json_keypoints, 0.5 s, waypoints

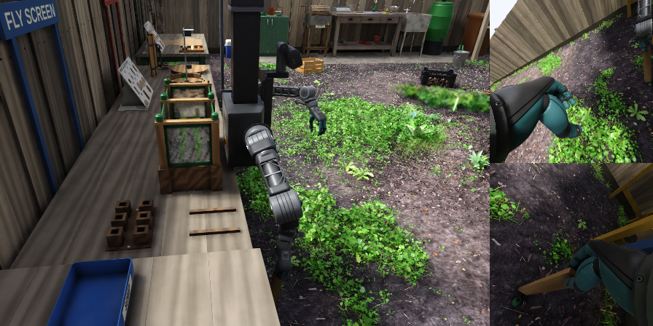R 121 -391 317, -22 27 -94, -3 -96 -27, 5, tips 15 37 124, 24 57 125, 8 57 124, -10 43 56. L 439 229 729, 0 0 -100, -49 87 -1, 44, tips 15 -17 124, 24 -76 125, 6 -77 126, -10 -40 66. Base. Camera -198 -1498 1481, 12 87 -47, 99 -13 2
{"right": {"points": [147.3, -422.9, 429.6, 121.3, -378.6, 320.3, 120.6, -402.9, 313.6], "thumb": [15.4, 36.7, 124.1], "index": [23.8, 56.7, 125.0], "middle": [7.8, 57.0, 123.9], "ring": [-10.1, 42.7, 55.9]}, "left": {"points": [438.5, 229.1, 848.9, 423.3, 256.3, 728.7, 454.9, 200.8, 729.1], "thumb": [15.2, -17.4, 124.1], "index": [23.7, -75.9, 125.2], "middle": [6.5, -76.6, 125.5], "ring": [-9.8, -40.0, 66.2]}, "base": [0.0, 0.0, 0.000]}

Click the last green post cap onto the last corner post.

{"right": {"points": [147.3, -415.8, 439.1, 121.1, -374.4, 329.1, 120.5, -393.7, 323.8], "thumb": [23.1, 81.6, 95.1], "index": [18.4, 31.0, 111.3], "middle": [4.1, 36.4, 110.7], "ring": [-10.0, 41.8, 56.3]}, "left": {"points": [438.4, 229.5, 848.6, 422.9, 257.2, 728.4, 455.0, 200.7, 728.8], "thumb": [15.2, -17.6, 124.1], "index": [23.4, -76.6, 126.0], "middle": [6.4, -77.0, 124.9], "ring": [-9.9, -40.3, 65.4]}, "base": [0.0, 0.5, 0.000]}
